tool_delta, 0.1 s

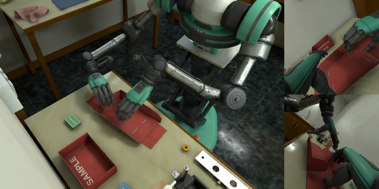R -138 758 628, 29 79 -54, 38 -62 -69, 56, tips 16 12 123, 21 83 126, 4 83 125, -13 84 122, -28 86 109. L -26 729 567, -5 100 -4, 72 6 69, 96, tips 15 36 107, 21 -129 107, 4 -130 109, -12 -129 106, -31 -124 84. Base. Camera 794, 1 75 66, 100 -1 0

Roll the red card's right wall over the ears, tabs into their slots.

R500495506500501500517t502484498i500500500m500500500r500500500l500500500 L495478508489500500500t500501499i500499499m500499499r500498499l500500499 B500500500
